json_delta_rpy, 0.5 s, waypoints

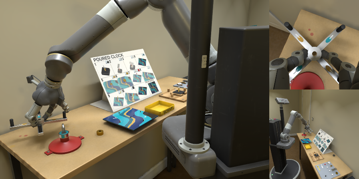R 307 624 941, 30 39 -87, 79 -61 0, 30, tips 0 -27 175, 30 124 157, 0 26 178, -30 124 157. Base. Camera -596 473 1315, 92 -24 -30, -26 -97 -2

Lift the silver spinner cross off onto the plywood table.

{"arm": {"position": {"x": 5.4, "y": 4.8, "z": -52.0}, "rotation": {"roll": 0.5, "pitch": -0.4, "yaw": -2.0}, "grip": 0.10, "thumb": {"thumb_x": 0.0, "thumb_y": 16.7, "thumb_z": -5.8}, "index": {"index_x": 0.0, "index_y": 2.0, "index_z": -1.4}, "middle": {"middle_x": 0.0, "middle_y": -28.8, "middle_z": -11.2}, "ring": {"ring_x": 0.0, "ring_y": 0.5, "ring_z": 0.4}}, "base": {"forward": 0.1, "left": 0.0, "turn_left": 0.0}}
